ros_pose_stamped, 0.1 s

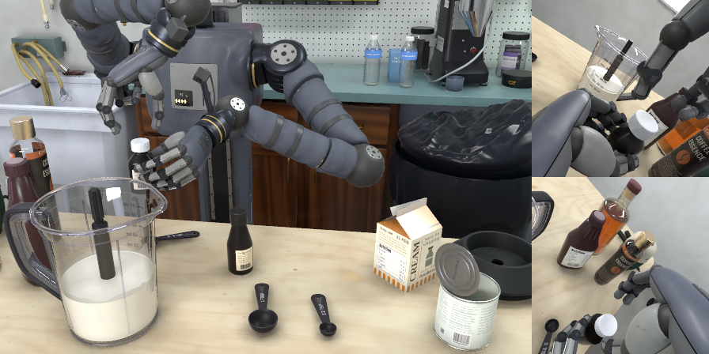R 541 39 218, 0 0 -100, 34 -94 0, 51, tips 14 14 124, 24 80 125, 6 80 125, -10 40 66, -22 39 60. L 539 43 135, 43 -83 -34, -89 -46 0, 28, tips 16 -20 125, 24 -62 126, 5 -63 126, -12 -63 121, -28 -57 110. Camera 1344 435 498, -89 -19 -41, -20 98 -2
right_pose: {position: {x: 0.5409, y: 0.0393, z: 0.2179}, orientation: {x: -0.985, y: -0.173, z: 0.002, w: 0.000}}
right_gripper: {position: 0.0513}
right_thumb: {thumb_x: 0.0145, thumb_y: 0.0138, thumb_z: 0.1240}
right_index: {index_x: 0.0235, index_y: 0.0800, index_z: 0.1253}
right_middle: {middle_x: 0.0062, middle_y: 0.0803, middle_z: 0.1250}
right_ring: {ring_x: -0.0101, ring_y: 0.0403, ring_z: 0.0664}
right_little: {little_x: -0.0216, little_y: 0.0394, little_z: 0.0597}
left_pose: {position: {x: 0.5387, y: 0.0425, z: 0.1351}, orientation: {x: 0.699, y: -0.426, z: 0.490, w: 0.298}}
left_gripper: {position: 0.0279}
left_thumb: {thumb_x: 0.0160, thumb_y: -0.0197, thumb_z: 0.1246}
left_index: {index_x: 0.0237, index_y: -0.0622, index_z: 0.1257}
left_middle: {middle_x: 0.0051, middle_y: -0.0630, middle_z: 0.1258}
left_ring: {ring_x: -0.0120, ring_y: -0.0631, ring_z: 0.1212}
left_little: {little_x: -0.0280, little_y: -0.0575, little_z: 0.1095}

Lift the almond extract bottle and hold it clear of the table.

right_pose: {position: {x: 0.5411, y: 0.0385, z: 0.2182}, orientation: {x: -0.985, y: -0.174, z: 0.001, w: 0.001}}
right_gripper: {position: 0.0517}
right_thumb: {thumb_x: 0.0146, thumb_y: 0.0136, thumb_z: 0.1240}
right_index: {index_x: 0.0235, index_y: 0.0806, index_z: 0.1254}
right_middle: {middle_x: 0.0062, middle_y: 0.0802, middle_z: 0.1254}
right_ring: {ring_x: -0.0101, ring_y: 0.0403, ring_z: 0.0666}
right_little: {little_x: -0.0211, little_y: 0.0397, little_z: 0.0590}
left_pose: {position: {x: 0.5383, y: 0.0424, z: 0.1349}, orientation: {x: 0.699, y: -0.427, z: 0.489, w: 0.298}}
left_gripper: {position: 0.0134}
left_thumb: {thumb_x: 0.0198, thumb_y: -0.0654, thumb_z: 0.1056}
left_index: {index_x: 0.0196, index_y: -0.0368, index_z: 0.1146}
left_middle: {middle_x: 0.0050, middle_y: -0.0481, middle_z: 0.1194}
left_ring: {ring_x: -0.0116, ring_y: -0.0571, ring_z: 0.1194}
left_little: {little_x: -0.0279, little_y: -0.0580, little_z: 0.1095}
